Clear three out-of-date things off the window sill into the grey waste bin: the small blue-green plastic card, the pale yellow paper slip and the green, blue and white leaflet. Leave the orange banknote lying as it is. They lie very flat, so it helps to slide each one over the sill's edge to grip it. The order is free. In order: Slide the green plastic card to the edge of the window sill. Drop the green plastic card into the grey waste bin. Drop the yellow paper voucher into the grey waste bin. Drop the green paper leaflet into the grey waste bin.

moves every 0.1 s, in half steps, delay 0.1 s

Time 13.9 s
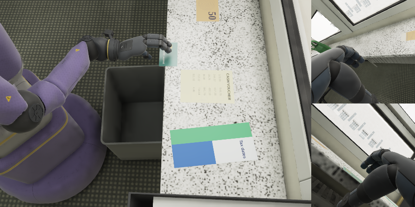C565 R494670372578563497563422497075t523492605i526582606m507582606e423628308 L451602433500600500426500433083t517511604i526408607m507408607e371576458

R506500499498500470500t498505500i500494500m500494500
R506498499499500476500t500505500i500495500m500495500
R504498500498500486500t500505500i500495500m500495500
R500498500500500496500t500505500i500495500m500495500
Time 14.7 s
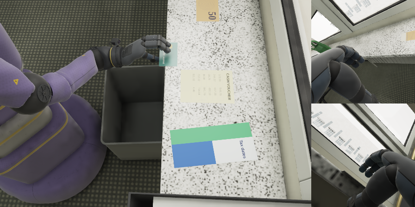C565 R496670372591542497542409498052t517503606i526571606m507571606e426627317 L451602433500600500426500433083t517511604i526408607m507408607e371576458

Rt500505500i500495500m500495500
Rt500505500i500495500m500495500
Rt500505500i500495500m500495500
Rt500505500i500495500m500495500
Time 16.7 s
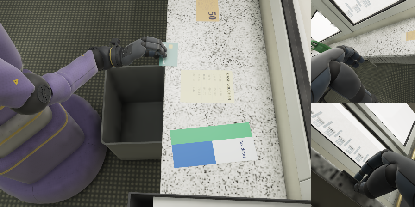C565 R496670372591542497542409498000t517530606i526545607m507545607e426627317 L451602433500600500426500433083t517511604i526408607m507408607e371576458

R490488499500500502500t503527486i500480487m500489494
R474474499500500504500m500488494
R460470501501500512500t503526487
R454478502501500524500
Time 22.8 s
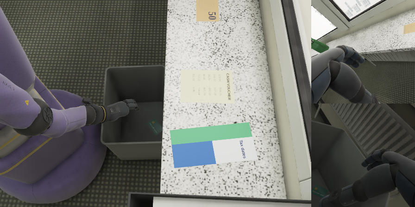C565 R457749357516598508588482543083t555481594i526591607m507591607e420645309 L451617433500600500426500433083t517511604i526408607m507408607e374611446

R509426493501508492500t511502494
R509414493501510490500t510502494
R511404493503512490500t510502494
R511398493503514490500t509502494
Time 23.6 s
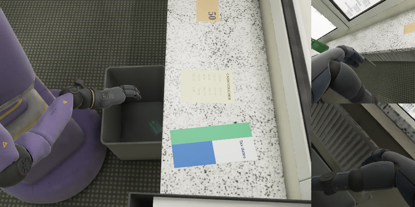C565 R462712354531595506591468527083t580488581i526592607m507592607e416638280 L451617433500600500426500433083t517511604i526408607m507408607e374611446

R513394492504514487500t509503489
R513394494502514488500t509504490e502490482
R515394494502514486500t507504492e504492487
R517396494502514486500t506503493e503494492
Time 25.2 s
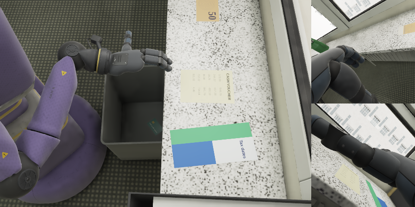C565 R490655347559581498581441497067t608509532i526592607m507592607e424634275 L451617432500600500426500433083t517511604i526408607m507408607e374611446

hold
R496498500
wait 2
R524504499504500501500e520496501
R552510498506500503500
R574516497509500505500
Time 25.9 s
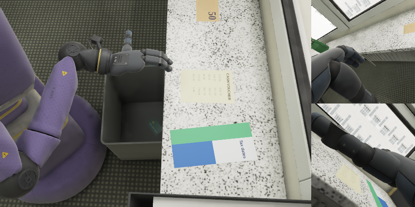C565 R492656347558581499581442496067t609509531i526592607m507592607e425633275 L451617433500600500426500433083t517511604i526408607m507408607e374611446

R582518496509500507500
R584518496509498509500
R584518496511498509500e546488514
R586518495511500507500e547488518
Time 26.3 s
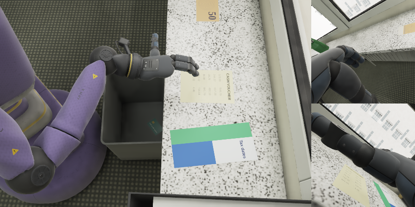C565 R510661347554584504584447493067t609509531i526592607m507592607e433632277 L451617433500600500426500433083t517511604i526408607m507408607e374611446

R586518495511500507500
R584518496509498507500
R578520494509498507500
R556524495507500505500
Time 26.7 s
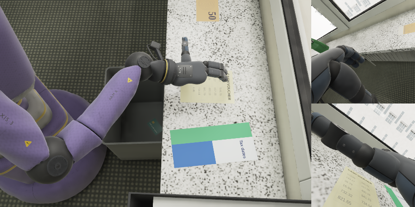C565 R529666346548587511587452490067t609509531i526592607m507592607e443630282 L451617432500600500426500433083t517511604i526408607m507408607e374611446

R528530499504500501500
R508530501
R500524500
R498518500
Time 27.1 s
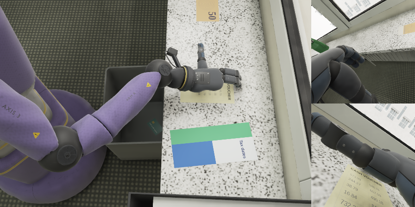C565 R538673346546588514589455489067t609509531i526592607m507592607e446630288 L451617432500600500426500433083t517511604i526408607m507408607e374612446

R496514499
R486512500
R474510499i500498501m500498501
R464508500i500494502m500494502e488502487
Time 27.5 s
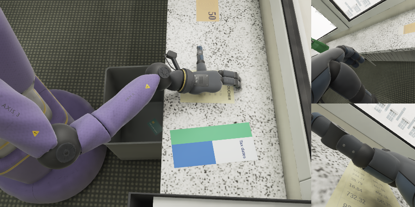C565 R537676346548587514588454489070t609509531i526595606m507595606e444631289 L451617433500600500426500433083t517511604i526408607m507408607e374611446

R456506501i500489503m500489503
R454506502i500485503m500484503
R452508502i500483503m500483503
R452510502i500483502m500483502
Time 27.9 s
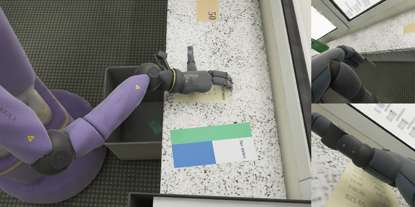C565 R530675346548587514588453489069t609509531i526594606m507594606e441632285 L451617432500600500426500433083t517511604i526408607m507408607e374611446

R452512502i500484502m500484502
R450514502i500486501
R450514502i500489501m500489501
R454516500i500493501m500492501
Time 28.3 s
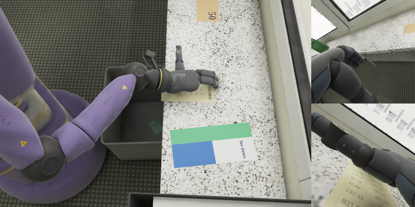C565 R522675347549586514587452489064t609509531i526589607m507589607e436633283 L451617432500600500426500433083t517511604i526408607m507408607e374611446

R460514499i500496501m500496501
R472502499i500498501m500498501
R482486500i500499501m500499501
R486466500i500500501m500500501e511488489
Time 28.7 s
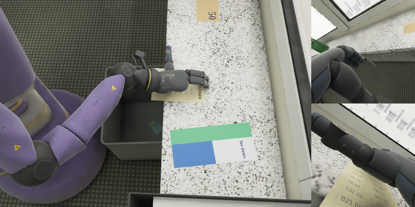C565 R515675347548587514588453489066t609509531i526591607m507591607e432634281 L451617433500600500426500433083t517511604i526408607m507408607e374612446

R482454500498500502500i500503500m500503500
R453464498492500497500i500503499m500503499
R421482496485502494500
R405492496483502494500
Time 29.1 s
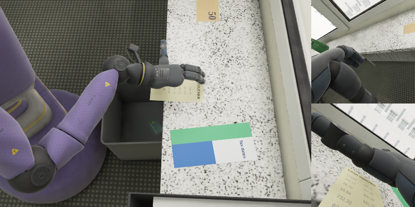C565 R510668346548587512588453490067t609509531i526592607m507592607e431632277 L451617432500600500426500433083t517511604i526408607m507408607e374611446

R407494496483500494500e456508487
R417496496485500494500e463504491
R433498496487500494500e467504496
R460498499e480504500
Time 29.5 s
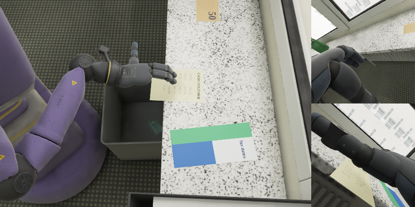C565 R491666345552586501585448495068t609509531i526592607m507592607e421634274 L451617433500600500426500433083t517511604i526408607m507408607e374611446

Re494504503
hold
hold
R498496500
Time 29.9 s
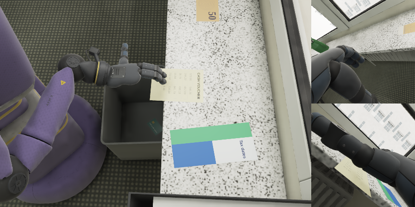C565 R486666345553585499585447497068t609509531i526592607m507592607e418634274 L451617433500600500426500433083t517511604i526408607m507408607e375612446

hold
R500500500499502494500t491490527i500495500m500495500
R506504499498502484500t473483550
R510506501499500474500t448482562
R514508502498500468500t425491551i500495500m500495500
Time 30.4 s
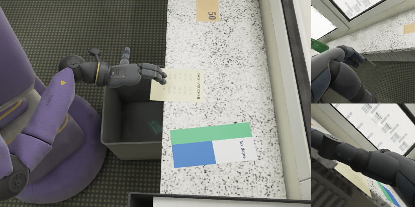C565 R487667345558582498582442496073t602500554i526589607m507589607e418635274 L451617432500600500426500433083t517511604i526408607m507408607e375611446

R514508502498500466500t430501530i500495500m500495500
R516508500498500466500i500495500m500495500
R514508502498500468500i500495500m500495500
R512506502499500472500t493506501i500495500m500495500
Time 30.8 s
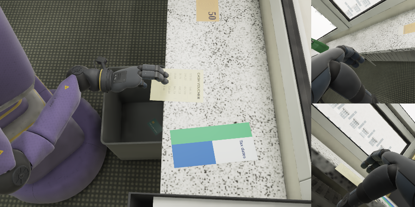C565 R491669345576565497565424497076t523492605i526584607m507584607e417637278 L451617433500600500426500433083t517511604i526408607m507408607e375612446

R508502501500498480500t498505500i500495500m500495500
R502500500501500490500t500505500i500495500m500495500
Rt500503500i500495500m500495500
R498498500500500500500t500504500i500495500m500495500
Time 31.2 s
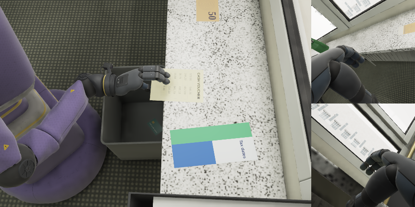C565 R493670346585553497553415498064t517498606i526578607m507578607e419638281 L451617433500600500426500433083t517511604i526408607m507408607e375612446

Rt500504500i500495500m500495500
Ri500495500m500495500
Rt500503500i500495500m500495500
Rt500504500i500495500m500495500
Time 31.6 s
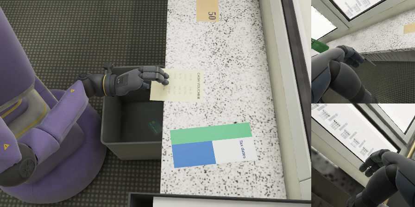C565 R493670346585553497553415498054t517502606i526572607m507572607e419638281 L451617433500600500426500433083t517511604i526408607m507408607e374612446

Ri500495500m500495500
Rt500504500i500495500m500495500
Rt500504500i500495500m500495500
Rt500504500i500495500m500495500
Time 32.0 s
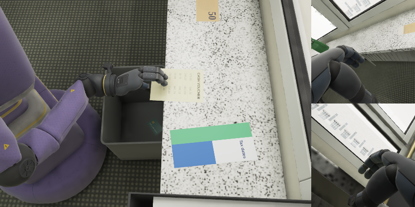C565 R493670346585553497553415498045t517506606i526566607m507566607e419638281 L451617433500600500426500433083t517511604i526408607m507408607e374612446

Rt500504500i500495500m500495500
Rt500504500i500495500m500495500
Rt500505500i500495500m500495500
Rt500505500i500495500m500495500
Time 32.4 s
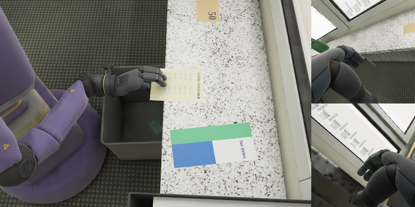C565 R493670346585553497553415498034t517510606i526560607m507560607e419638281 L451617433500600500426500433083t517511604i526408607m507408607e374612446

Rt500505500i500495500m500495500
Rt500506500i500495500m500495500
Rt500506500i500495500m500495500
Rt500506500i500495500m500495500
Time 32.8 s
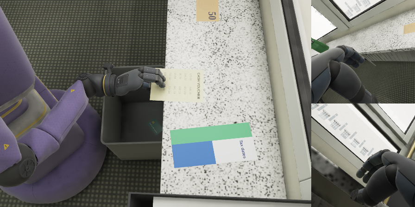C565 R493670346585553497553415498023t517516606i526555607m507555607e419638281 L451617433500600500426500433083t517511604i526408607m507408607e374612446

Rt500506500i500495500m500495500
Rt500506500i500495500m500495500
Rt500506500i500495500m500495500
Rt500506500i500495500m500495500
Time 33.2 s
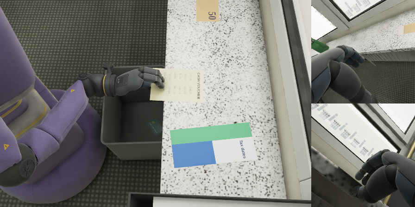C565 R493670346585553497553415498010t517523606i526549607m507549607e419638281 L451617433500600500426500433083t517511604i526408607m507408607e374612446

Rt500506500
Rt500506498i500496498m500498499
Rt501517494i500489493m500494496 L498498500
Rt503526488i500482488m500489494
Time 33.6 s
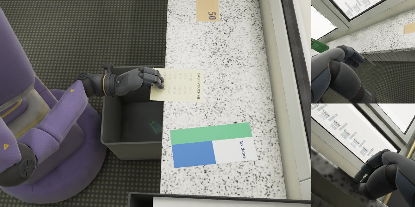C565 R493670346585553497552415498002t517528606i526546607m507546607e419638281 L451617433500600500426500433083t517511604i526408607m507408607e374612446

Rt503525488i500480487m500488494
Ri500480487m500488494
hold
hold
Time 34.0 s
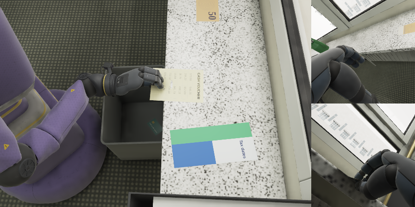C565 R494669346585552497552415497000t517533604i526544606m507544606e419638281 L451617433500600500426500433083t517511604i526408607m507408607e374612446

R490490499
R480476500
R470464504499498506500
R461460511499496510500e490492481
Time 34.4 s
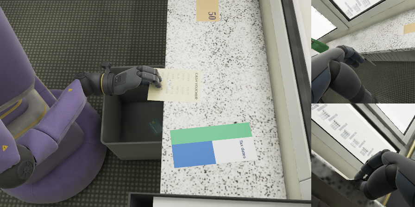C565 R492667346585553497553415498000t517533604i526543606m507543606e418638280 L451617433500600500426500433083t517511604i526408607m507408607e374612446

R448466521500494518500e486492484
R439474528499490524500
R434478532499488528500
R435482532500488530500
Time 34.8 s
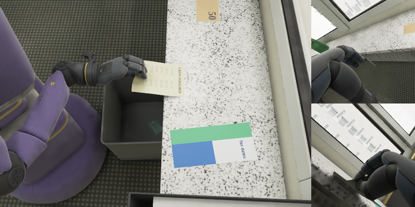C565 R481661350577563501563423501000t517534604i526543606m507543606e414636276 L451617433500600500426500433083t517511604i526408607m507408607e374611446

R443484529499490526500
R453488524499492520500
R471492514499496512500
R489496505500498504500
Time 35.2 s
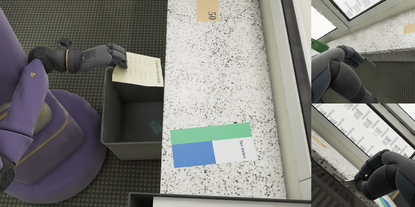C565 R469658356563577505577437507000t517534604i526543606m507543606e409637276 L451617433500600500426500433083t517511604i526408607m507408607e374611446

R498498500
hold
hold
hold
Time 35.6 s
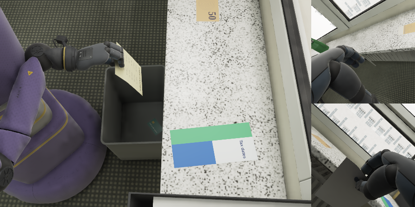C565 R467658357562579506578438508000t517534604i526543606m507543606e408637277 L451617433500600500426500433083t517511604i526408607m507408607e374611446

R499524506499494506500
R498556512496488513500e518500502
R498576518494486517500e523502505
R499586520494482519500t502521490i500481487m500489494e523504509
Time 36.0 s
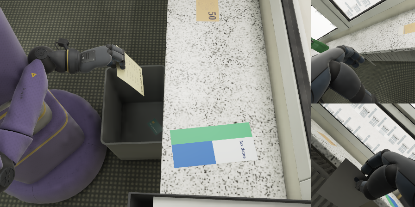C565 R467664358558581507581442512000t517534604i526543606m507543606e410637276 L451617433500600500426500433083t517511604i526408607m507408607e374611446

R499590520495480521500e524504511
R499592520495480521500e524506515
R499592522495482521500e525506521
R499592522493482521500e528508527
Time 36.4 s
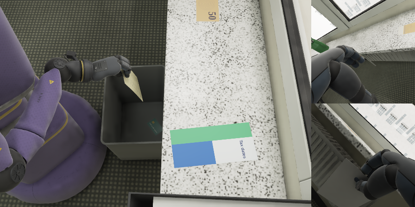C565 R467685363543589510586455526000t517534604i526543606m507543606e415638279 L451617433500600500426500433083t517511604i526408607m507408607e374612446

R499588520494482519500e526510531
R499588520494482519500
R499586520494484517500
R498584518496488515500
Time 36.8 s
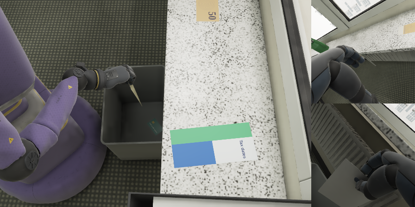C565 R466706368528595511586470540000t517534604i526543606m507543606e420640285 L451617433500600500426500433083t517511604i526408607m507408607e374612446

R498582514497490510500
R498580512497492508500
R498576512499494506500e508512562
R498574512499496504500
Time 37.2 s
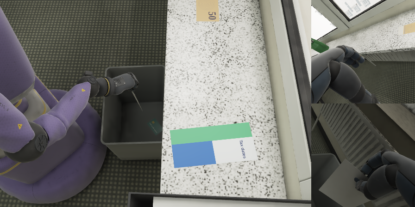C565 R465725372519598509585479548000t517534604i526543606m507543606e421643296 L451617433500600500426500433083t517511604i526408607m507408607e374611446

R497566510499496504500
R497552506
R498528502
hold
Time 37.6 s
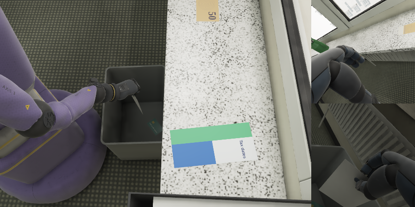C565 R465740374516598509584482551000t517534604i526543606m507543606e422645311 L451617433500600500426500433083t517511604i526408607m507408607e374611446

hold
hold
hold
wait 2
R500496498
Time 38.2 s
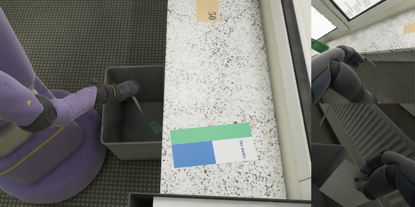C565 R465741374516598509584482551000t517534604i526543606m507543606e422645313 L451617433500600500426500433083t517511604i526408607m507408607e374611446

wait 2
Rt502520491i500480487m500488493
hold
Rt509488501i500510502m500510502
Rt510475502
Rt509469503i500514504m500514504
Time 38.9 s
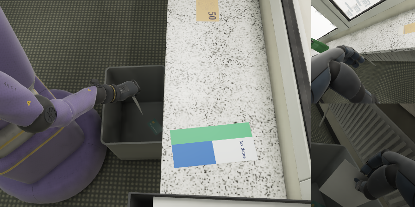C565 R465741374516598509584482551000t518533604i526543606m507543606e422645312 L451617433500600500426500433083t517511604i526408607m507408607e374611446

Rt509472500i500517504m500517504
Rt509479498i500517503m500517503
R500498500t510482496i500516502m500516502
Rt509486496i500514500m500514500
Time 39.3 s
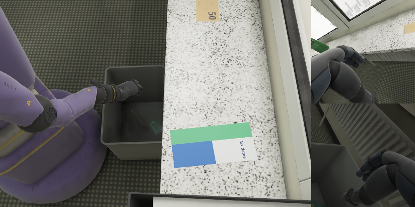C565 R465741374516598509584482551046t531501606i526563610m507563610e422645312 L451617433500600500426500433083t517511604i526408607m507408607e374611446

Rt510487494i500513499m500513499
Rt512491493i500512498m500512498
Rt513494493i500512497m500512497
Rt512497495i500512497m500512497
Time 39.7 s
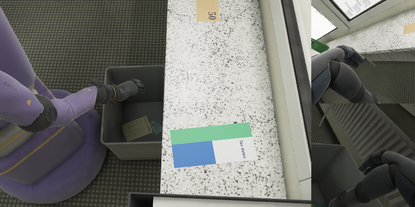C565 R465741374516598509584482551079t543485600i526579610m507579610e422645313 L451617433500600500426500433083t517511604i526408607m507408607e374611446

Rt509499496i500510497m500510497
Rt509500496
R499484490500502498500t511500494
R501460472501506494500
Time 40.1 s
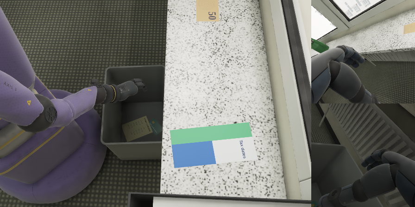C565 R465741374516598509584482551083t556482594i526591607m507591607e422645313 L451617433500600500426500433083t517511604i526408607m507408607e374611446

R504438453503512490500t508501496
R505426443504514487500t507501496
R504420439504514485500t507501496
R506416437504516483500t509502494e488476417
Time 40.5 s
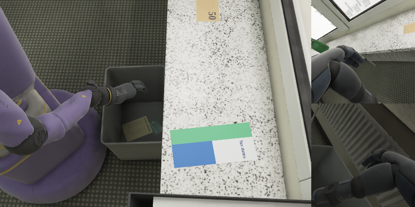C565 R466730365523597510586476544083t567483589i526592606m507592606e418643296 L451617433500600500426500433083t517511604i526408607m507408607e374611446

R506416439504516483500t510502493
R504416439504516485500t510503492
R506416439504516485500t509503492
R506416439504516483500t509503492
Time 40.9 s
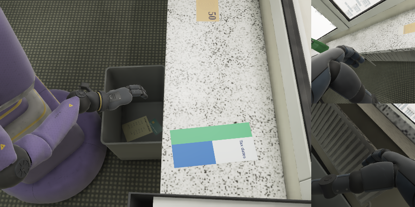C565 R468712352534594509588465532083t578486581i526592606m507592606e415637279 L451617433500600500426500433083t517511604i526408607m507408607e374611446

R506418439502516484500
R508418438502518484500t506503494e492464449
R509416440504518483500t508504492
R507416441504516483500t508504491
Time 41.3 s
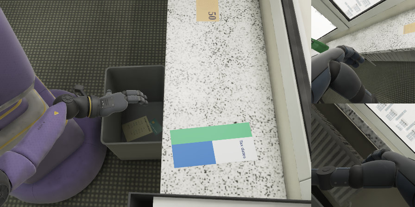C565 R471694338545589506587455520083t587489573i526592606m507592606e412629266 L451617433500600500426500433083t517511604i526408607m507408607e374611446

R509418440504516483500t507504492
R511420440504516485500t507505490e497456458
R515420440504514487500t507505489
R521420439502514488500t507505488
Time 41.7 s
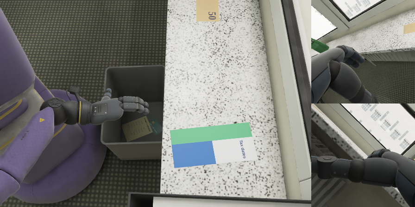C565 R473676324555583503583445508083t596494563i526592606m507592606e410620255 L451617433500600500426500433083t517511604i526408607m507408607e374611446

R529428438503514490500t505505490
R540434437503512494500t505505489e522440463
R547446442502508500500t504505489
R546460452500504502500t503504491
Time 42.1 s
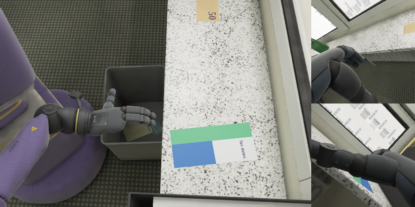C565 R481661310560580499580440499077t603500550i526592606m507592606e412607246 L451617433500600500426500433083t517511604i526408607m507408607e374611446

R534472466500502502500t503505490
R514486484t502504492
Rt502504493
R498498500t501503494
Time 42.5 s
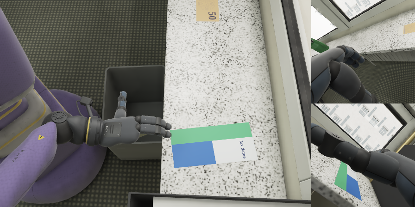C565 R488655302559581498581441497071t607506538i526592606m507592606e415598243 L451617433500600500426500433083t517511604i526408607m507408607e374611446

hold
R514500498e516500502
R540506499500498502500e539498505
R566512500499496506500e556498509
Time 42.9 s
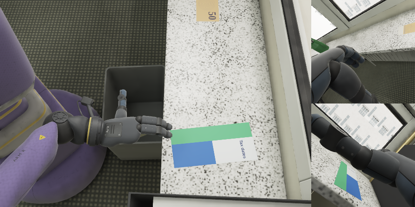C565 R490655302559581498581441497068t608508532i526592606m507592606e416599243 L451617433500600500426500433083t517511604i526408607m507408607e374611446

R584518498499494508500e564498514
R592518497501494508500e567496518
R594516496501494506500e567496522
R593516499499494506500
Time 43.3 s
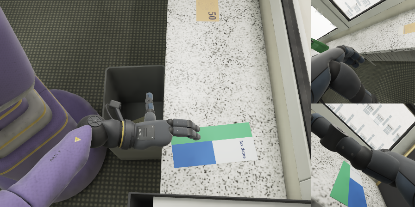C565 R507660302554584500584446500068t608509532i526592606m507592606e429598246 L451617433500600500426500433083t517511604i526408607m507408607e374611446

R593518499499494508500
R592516497501494508500
R592516495501494508500
R584520494499494506500
